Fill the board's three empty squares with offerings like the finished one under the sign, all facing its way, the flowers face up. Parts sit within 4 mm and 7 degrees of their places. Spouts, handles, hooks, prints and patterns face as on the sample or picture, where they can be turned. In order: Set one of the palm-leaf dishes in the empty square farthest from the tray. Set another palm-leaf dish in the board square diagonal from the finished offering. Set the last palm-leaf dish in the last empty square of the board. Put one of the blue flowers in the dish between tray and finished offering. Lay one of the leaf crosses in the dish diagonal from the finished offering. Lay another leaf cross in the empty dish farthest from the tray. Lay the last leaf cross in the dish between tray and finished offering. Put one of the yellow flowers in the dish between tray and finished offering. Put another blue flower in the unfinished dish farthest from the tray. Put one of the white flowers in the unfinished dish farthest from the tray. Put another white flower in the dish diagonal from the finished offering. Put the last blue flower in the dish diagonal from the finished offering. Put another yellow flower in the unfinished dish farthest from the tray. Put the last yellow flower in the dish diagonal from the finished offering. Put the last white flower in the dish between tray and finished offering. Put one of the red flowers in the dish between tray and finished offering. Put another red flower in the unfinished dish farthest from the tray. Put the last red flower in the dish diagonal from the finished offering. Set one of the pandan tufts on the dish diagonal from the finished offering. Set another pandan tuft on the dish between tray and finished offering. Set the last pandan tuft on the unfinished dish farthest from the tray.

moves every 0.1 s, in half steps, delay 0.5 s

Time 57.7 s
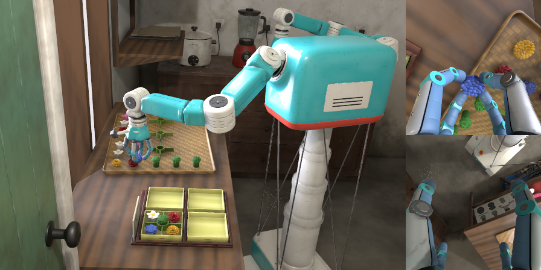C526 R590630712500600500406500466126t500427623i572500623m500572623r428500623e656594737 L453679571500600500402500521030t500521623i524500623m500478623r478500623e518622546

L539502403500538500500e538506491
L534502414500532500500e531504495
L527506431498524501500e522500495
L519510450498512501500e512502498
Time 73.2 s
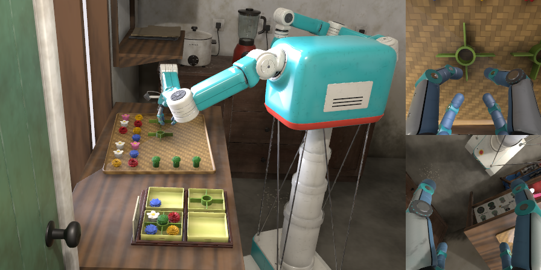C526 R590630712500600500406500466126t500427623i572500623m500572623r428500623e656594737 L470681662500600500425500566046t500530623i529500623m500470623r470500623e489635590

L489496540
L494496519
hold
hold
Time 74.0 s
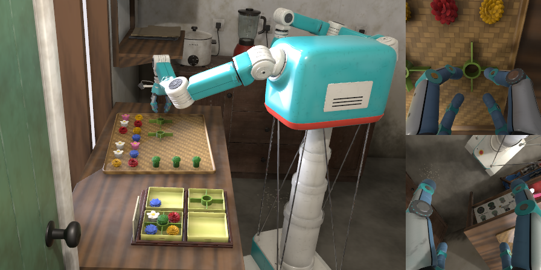C526 R590630713500600500406500466126t500427623i572500623m500572623r428500623e656594737 L460681691500600500424500565046t500530623i529500623m500470623r470500623e485635624

L500544496
L501534497
L502524499
hold
L499500498
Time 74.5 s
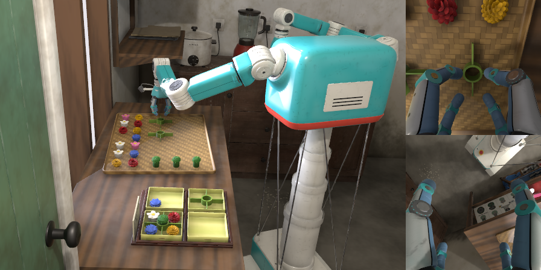C526 R590630712500600500406500466126t500427623i572500623m500572623r428500623e656594737 L460686690500600500424500565046t500530623i529500623m500470623r470500623e486637623

hold
hold
Lt500495500i497500500m500504500r504500500
Li496500500r505500500
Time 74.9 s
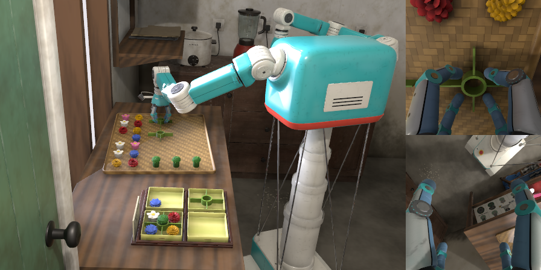C526 R590630712500600500406500466126t500427623i572500623m500572623r428500623e656594737 L460694690500600500424500565046t500530623i529500623m500470623r470500623e488640623

Lt500495500m500504500r505500500
Lt500495500i496500500m500504500r505500500
Lt500495500i496500500m500504500r505500500
Lt500495500i496500500m500504500r505500500
Lt500499500i496500501m500499500r501500500
Lt500497498i497500499m500504498r505500498
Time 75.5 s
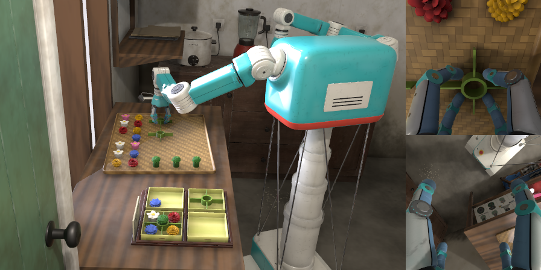C526 R590630712500600500406500466126t500427623i572500623m500572623r428500623e656594737 L460695690499600500424500565040t500526623i527500623m500473623r473500623e488640623

L500496500t500494497i494500497m500508497r508500496
L502478499t500495498i495500497m500507498r507500497
L503456496t500496499i496500498r505500498e495492494
L504438482t500497499
L510436463
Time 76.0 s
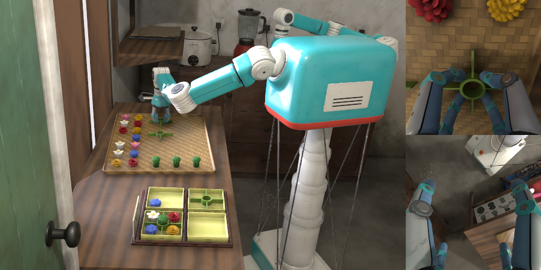C526 R590630712500600500406500466126t500427623i572500623m500572623r428500623e656594737 L460695690499600500424500565034t500522624i524500623m500475624r477500624e488640623

L518452432
L527476405
L529492392i495500498r506500498e510494389
L530496389499502498500t500496499i494500498m500507498e518494389
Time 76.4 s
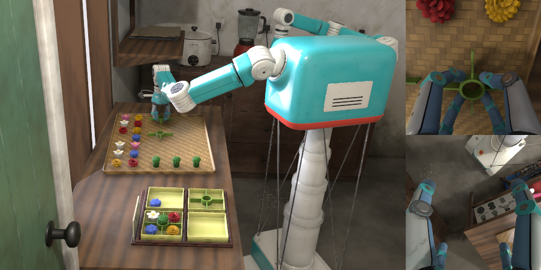C526 R590630713500600500406500466126t500427623i572500623m500572623r428500623e656594737 L460690690499600500424499565032t500521623i523500623m500476623r478500623e487639623

L529498392e525488392
L529500392500502500500r507499498e532484393
L530500394t500496498i494499498r507499498e541486397
L529500392e551488399
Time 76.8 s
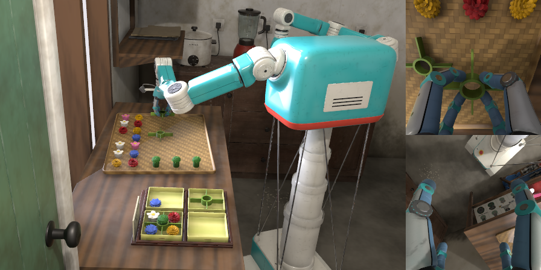C526 R590630713500600500406500466126t500427623i572500623m500572623r428500623e656594737 L464681676499600500424499565032t500521623i523500623m500476623r478500623e485635608

L529500392499502498500
L531502391
L529500392
L527500393498502501500
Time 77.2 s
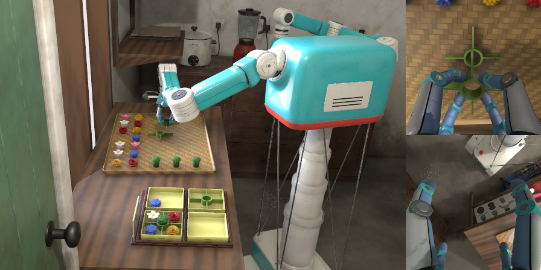C526 R590630712500600500406500466126t500427623i572500623m500572623r428500623e656594737 L471680653499600501425499566031t500520623i523500623m500476623r478500623e491632583

L529500392
L529500392e599496435
L528498395e613526452
L528500395500502500500e617530466
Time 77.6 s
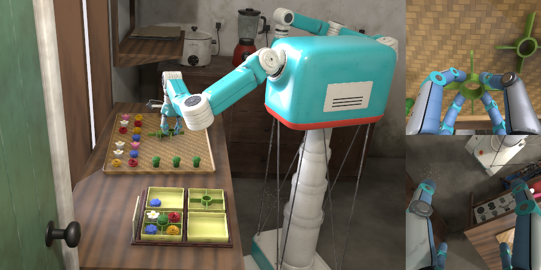C526 R590630712500600500406500466126t500427623i572500623m500572623r428500623e656594737 L477680629500600501425500566031t500520623i523500623m500476623r478500623e503629562

L530500394t500497499i494499498m500507497r507499497e613522475
L529500392i494499498r507499497e607518485
L527500393i494499498r507499497e600514493
L528500395498502501500i494499498r506499498e590512500
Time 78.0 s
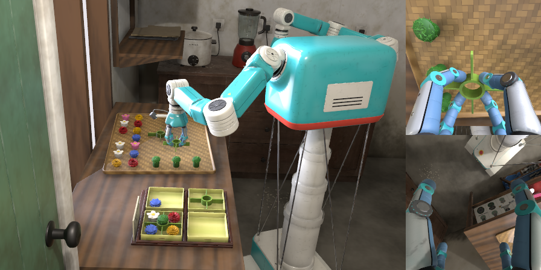C526 R590630712500600500406500466126t500427623i572500623m500572623r428500623e656594737 L484680606500600500426500567030t500520623i523500622m500476623r478500623e523626545

L528500395i494499498r506499498e581516507
L528500395500502500500e569514511
L530500394500502500500e559512514
L528500395e549506511
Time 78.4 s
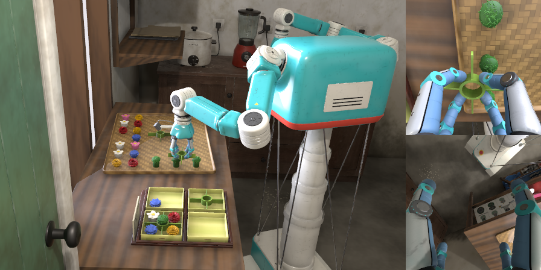C526 R590630712500600500406500466126t500427623i572500623m500572623r428500623e656594737 L490680582500600501426499568030t500520623i523500622m500477623r478500623e548631539

L527500393498502501500e535508511
L527498393e526502507
L529500392e517504507
L528500395500502500500e510498502
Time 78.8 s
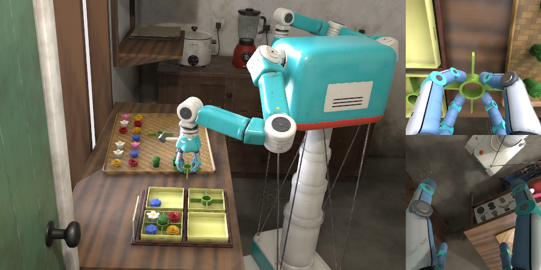C526 R590630712500600500406500466126t500427623i572500623m500572623r428500623e656594737 L496681559500600501427499568030t500520623i522500622m500477622r479500623e566634540

L528500395e499496498
L527500396497502499500e492498497
L524504408e490492494
L521506424498502501500e488488490
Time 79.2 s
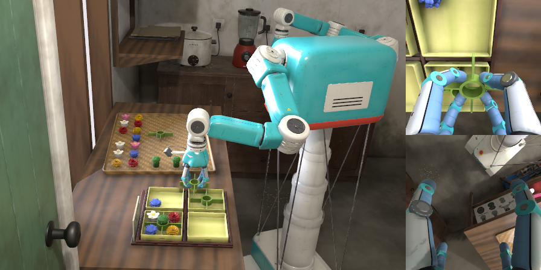C526 R590630712500600500406500466126t500427623i572500623m500572623r428500623e656594737 L503681536499600501428499569030t500520623i522500622m500477622r479500623e575635542

L515508442e487498496
L510510463e486512503
L504508482e488512504
hold
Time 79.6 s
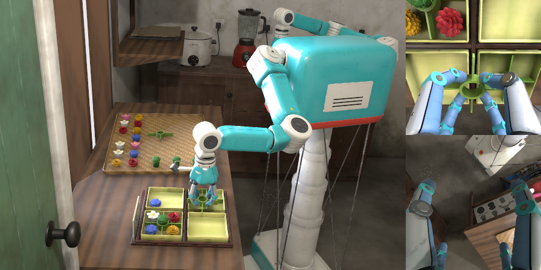C526 R590630712500600500406500466126t500427623i572500623m500572623r428500623e656594737 L509681512500600501428499570030t500520623i522500622m500477622r479500623e575635542

hold
hold
hold
hold
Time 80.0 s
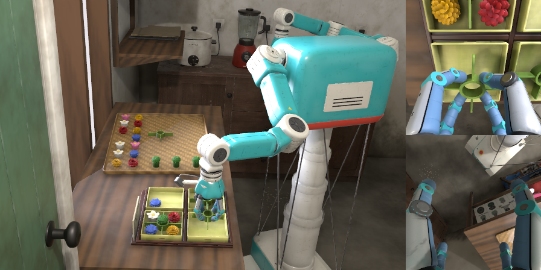C526 R590630712500600500406500466126t500427623i572500623m500572623r428500623e656594737 L513683499500600501429499571030t500520623i522500622m500477622r479500623e572635541

L499506503500494500500
L500516504500490500500
L500524504
L499526503
L501522502
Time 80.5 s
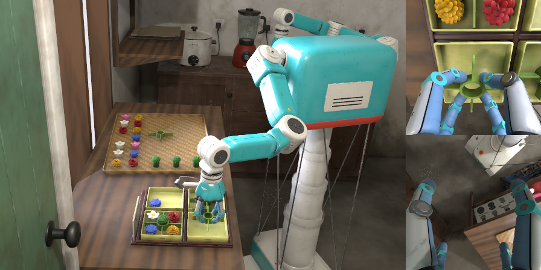C526 R590630712500600500406500466126t500427623i572500623m500572623r428500623e656594737 L513684499500600500429500571030t500520623i522500622m500477622r479500623e571635542

L501516502
L501508502i495499498m500505499r505499498
hold
hold
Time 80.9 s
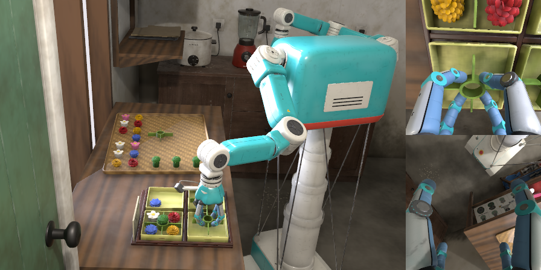C526 R590630712500600500406500466126t500427623i572500623m500572623r428500623e656594737 L513688499500600500426500567030t500520623i522500622m500477622r479500623e571637543

L500498500
Lt500498500i496499499m500504499r504499499
Lt500499500i499500500m500501500r501500500
Lt500501500i501500500m500499500r499500500
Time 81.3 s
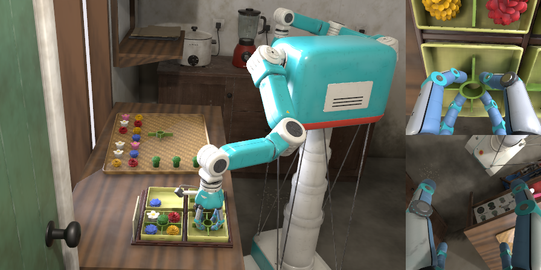C526 R590630712500600500406500466126t500427623i572500623m500572623r428500623e656594737 L513691500500600500426500567030t500520623i521500622m500477622r479500623e571638543

Lt500502500i502500500m500498500r498500500
Lt500504500i503500500m500497500r497500500
Lt500505500i504500500m500496500r496500500
Lt500507500i506500500m500494500r494500500
Lm500496500
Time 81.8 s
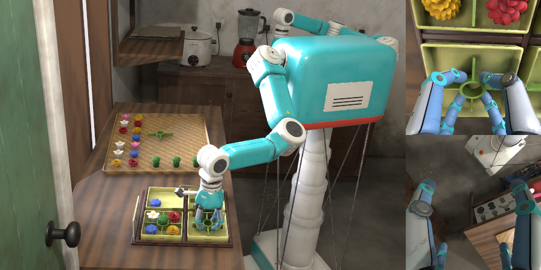C526 R590630712500600500406500466126t500427623i572500623m500572623r428500623e656594737 L513691500500600500426500567030t500520623i522500623m500477623r478500623e571638543

Lr496500500
hold
L500494500
L500476500
L502456499e503488492
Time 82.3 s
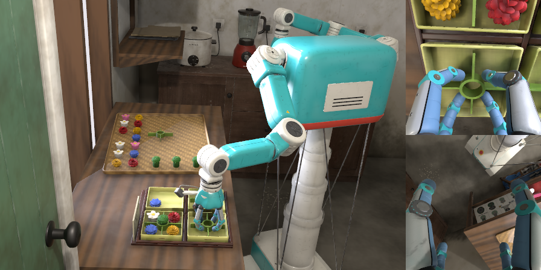C526 R590630712500600500406500466126t500427623i572500623m500572623r428500623e656594737 L513691500500600500426500567040t500526623i526500623m500473623r474500623e571638543

L501440497e503482489
L499430498e502474486
L500436500e502474487
L502450499e502480490
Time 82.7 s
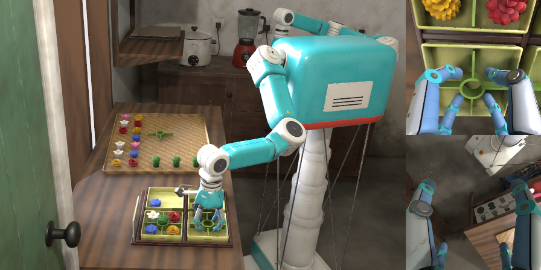C526 R590630712500600500406500466126t500427623i572500623m500572623r428500623e656594737 L513690500500600500426500567046t500529623i529500623m500470623r471500623e571638543

L502472499
L500488500
hold
hold
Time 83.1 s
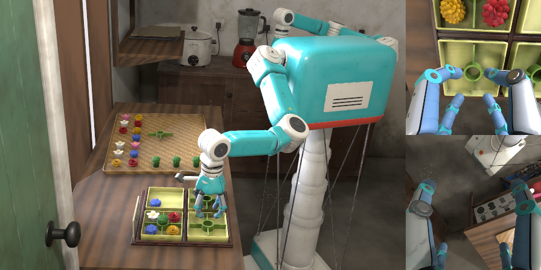C526 R590630712500600500406500466126t500427623i572500623m500572623r428500623e656594737 L513677500500600500426500567046t500529623i530500623m500470623r470500623e572634541

Lt500501500i501500501r499500500
Lt500507502i510500503m500494502r491500502
Lt500520504i531500503m500480504r469500502
Lt500533502i553500493m500466502r452500497
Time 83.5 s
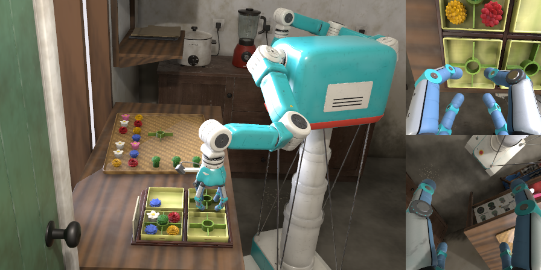C526 R590630712500600500406500466126t500427623i572500623m500572623r428500623e656594737 L513672500500600500426500567046t500529623i530500623m500470623r470500623e573631540

Lt500535498i555500484m500464498r449500488
Lm500473496r464500487
Lt500513497r483500491
Li509500493r489500492
Lt500502499i504500497r492500494
L499498503t500495500i503500498m500504500r493500494
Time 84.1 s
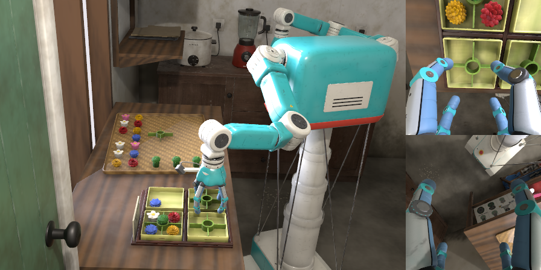C526 R590630712500600500406500466126t500427623i572500623m500572623r428500623e656594737 L513672500500600500426500567081t500548627i556500627m500454627r445500627e573631540

L494498519t500488500m500512500
L488498538t500488500m500512500
L481498559t500490499m500511499
L476498576t500493499m500511499e501528515
